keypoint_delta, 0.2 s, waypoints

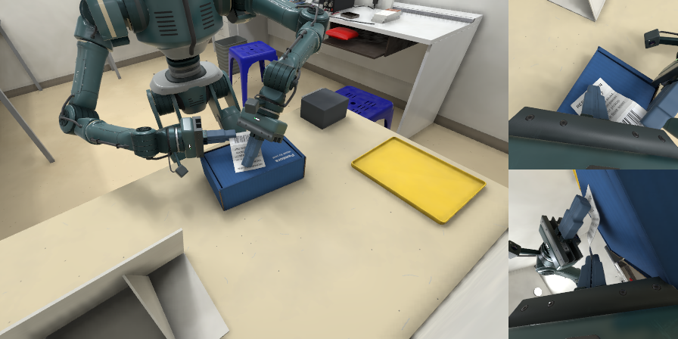R -86 393 558, 96 13 23, -19 95 27, 0. L -44 423 485, -40 81 -42, -72 0 69, 0. Base. Camera 518, -4 68 73, 100 7 0

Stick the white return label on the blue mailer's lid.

R496523500500491503503482502 L499510497498501504505501498 B500500500
